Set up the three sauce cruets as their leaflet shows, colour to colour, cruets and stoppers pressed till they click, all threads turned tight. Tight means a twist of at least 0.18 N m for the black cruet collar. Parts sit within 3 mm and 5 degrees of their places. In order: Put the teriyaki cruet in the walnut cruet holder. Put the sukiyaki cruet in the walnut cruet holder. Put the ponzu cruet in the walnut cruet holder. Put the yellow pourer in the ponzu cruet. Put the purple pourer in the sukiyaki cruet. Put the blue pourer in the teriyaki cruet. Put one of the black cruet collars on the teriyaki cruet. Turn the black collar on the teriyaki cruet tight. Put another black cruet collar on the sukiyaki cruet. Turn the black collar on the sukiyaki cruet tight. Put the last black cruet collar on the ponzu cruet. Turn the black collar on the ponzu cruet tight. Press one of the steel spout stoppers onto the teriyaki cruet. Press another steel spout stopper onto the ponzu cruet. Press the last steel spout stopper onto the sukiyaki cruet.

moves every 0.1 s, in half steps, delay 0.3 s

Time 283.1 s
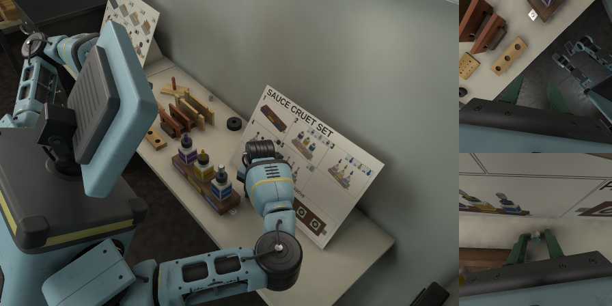C547 R521727406500600500582500443037e527669329 L420687452500600500470500405050e354648488

hold
hold
hold
hold
hold
hold
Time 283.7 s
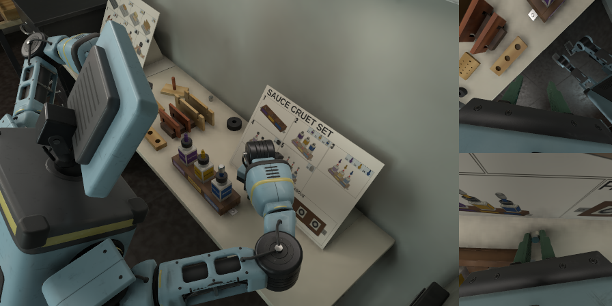C547 R521727406500600501582500443018e527669329 L420687452500600500470500405050e354648488

R500474500
R500444500
R500414500
R497398499e491448505 Le502500499
R492390503e489442510
R483396506497504499500e485446518
R459414516498508501500e483456529
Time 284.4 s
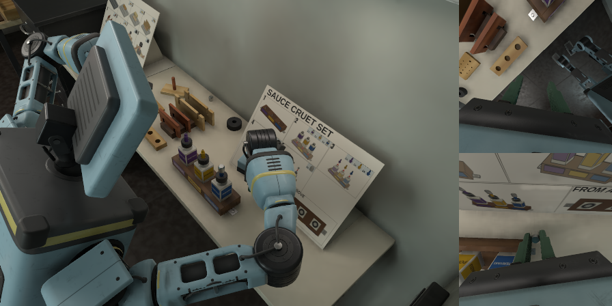C547 R521713406500600501582500443018e526665328 L420687452500600500470500405050e354648488

R434430529500512500500e478458540 Le497492497
R416448538500516500500
R408458540500518500500
R404464540498518501500
R406466539498518501500
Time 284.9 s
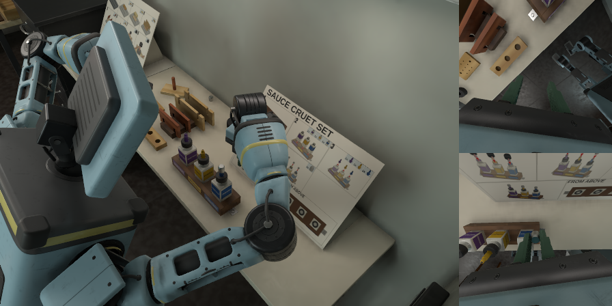C547 R511689411501600500578500437018e522651334 L420687452500600500470500405050e354647488

R412472539500516500500
R423482535501514502500e464474542
R454504520501510502500e479486524
R483520506e498506507
R498520501
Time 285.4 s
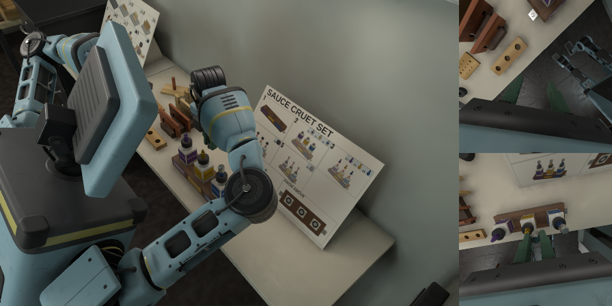C547 R486680422501600500566499425018e513643350 L420687452500600500470500405050e354647488

R503510501
hold
hold
hold
hold
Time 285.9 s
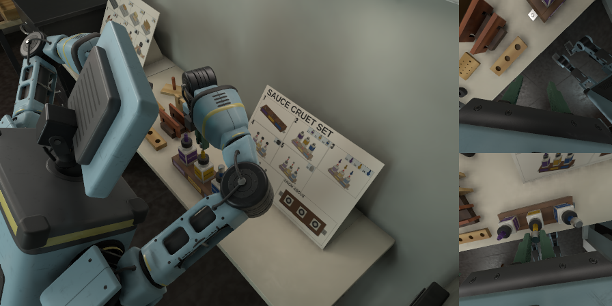C547 R482683424500600500564500423018e510642353 L420687452500600500470500405050e354647488

hold
R500512500
R500526500
R500532500
R500530500
R500528500
R500526500
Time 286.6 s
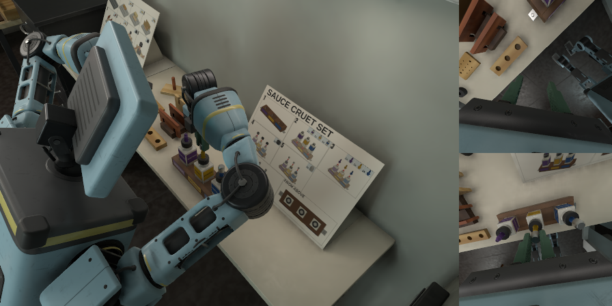C547 R482686424500600500564500423018e511644353 L420687452500600500470500405050e354647488

R502522499
hold
R502512499
R502504499
R502498499
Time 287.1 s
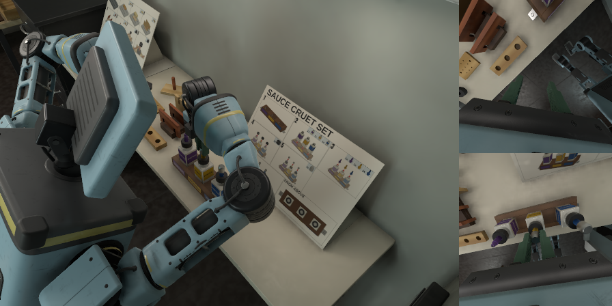C547 R482690424500600501564500423018e512646353 L420687452500600500470500405050e354647488

R502492499
hold
hold
R502492499500500500516
hold
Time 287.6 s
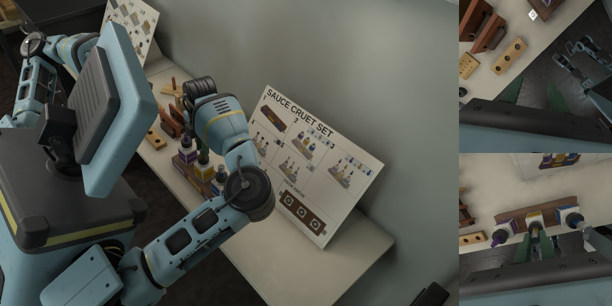C547 R482690424500600500564500423018e512646353 L420687452500600500470500405050e354647488

hold
hold
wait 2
R500476500 L516504522499492498500
R503452497 L535510547498482494500
R517440481 L552516569497474491500
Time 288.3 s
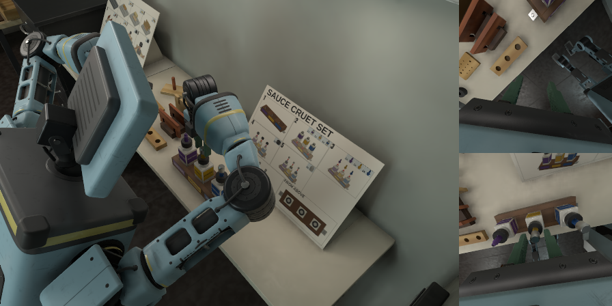C547 R482689424500600500564500423034e512646353 L420687452500600500470500405050e354647488

R535442460e511472458 L563520584499468490486
R554468441e527488438 L569520588500466489500
R563496431e538508425 L569520588502468487500
R567510426500500500500e539516419 L570522590502466487500
R567512426e534518420 L570520592502466487500
